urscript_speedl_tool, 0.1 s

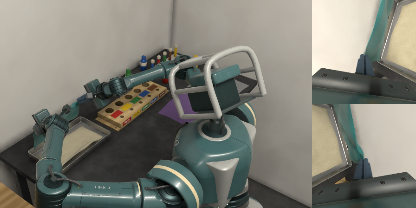R -286 858 1204, -78 55 30, -47 -83 32, 2. L -412 855 1026, -54 55 64, 46 83 -32, 2. Base. Camera 1031, 2 58 81, 100 -4 0

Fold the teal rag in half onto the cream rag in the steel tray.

speedl(in_tool([0.000, 0.000, 0.000, -0.02, 0.01, 0.00]), a=5) # right
rq_move(255) # right
speedl(in_tool([-0.001, -0.007, 0.001, 0.00, 0.00, 0.00]), a=5) # left
rq_move(255) # left
set_base([0.000, 0.000, 0.00])
